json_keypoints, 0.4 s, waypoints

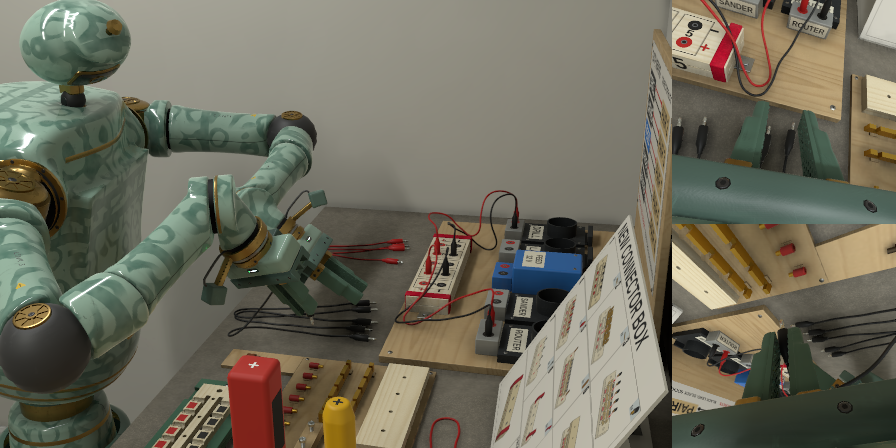R 484 -183 113, 47 33 -82, -84 44 -31, 9. L 547 -55 77, 81 -9 -58, -12 -99 0, 28. Base. Camera 653 -1241 625, -11 93 -34, 99 10 -3
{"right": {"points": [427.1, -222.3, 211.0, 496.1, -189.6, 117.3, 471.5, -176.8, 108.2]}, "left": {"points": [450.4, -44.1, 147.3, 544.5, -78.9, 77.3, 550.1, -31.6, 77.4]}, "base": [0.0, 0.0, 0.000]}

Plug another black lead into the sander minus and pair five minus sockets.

{"right": {"points": [425.3, -252.8, 219.4, 478.5, -208.9, 120.8, 463.6, -195.6, 120.7]}, "left": {"points": [441.3, -65.9, 123.6, 537.1, -96.2, 53.9, 540.4, -48.6, 54.0]}, "base": [-0.1, 0.0, 0.000]}
